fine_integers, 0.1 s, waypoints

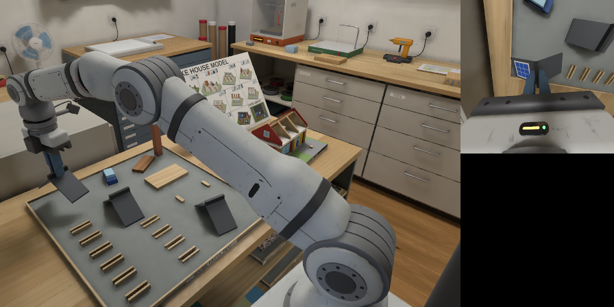R 746 230 120, 0 0 -100, -93 -36 0, 7. Base. Camera -56 345 585, 63 -57 -52, -67 -74 1
74631,22951,11999,-25847,17804,59,691,0,0,0

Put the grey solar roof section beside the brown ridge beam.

73316,18439,13611,-27830,14484,59,0,-94,0,-3
